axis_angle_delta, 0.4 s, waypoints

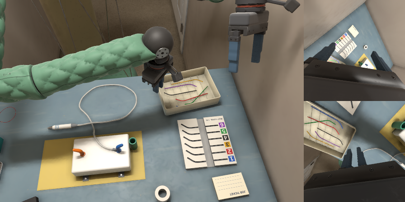R 738 -160 135, -1 0 -100, 16 -99 0, 16. L 956 -66 350, 42 -39 -82, -9 -92 39, 110. Camera 1083 -515 812, -40 37 -84, 71 70 -3

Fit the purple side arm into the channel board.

right position: 1.3 11.2 -3.3; rotation: -0.01 0.00 1.00 5.7
left position: 0.2 -0.3 0.8; rotation: -0.70 -0.71 -0.07 1.0
